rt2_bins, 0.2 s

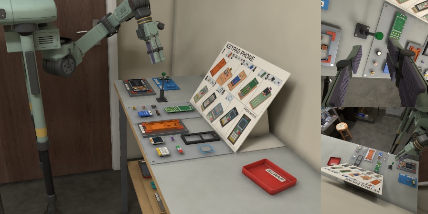R 590 -240 1033, 18 -37 -91, 14 -91 40, 40. Base. Camera 32 -1436 1420, 40 81 -42, 90 -43 3

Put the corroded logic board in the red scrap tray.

0 123 152 107 167 117 112 170 128 128 128
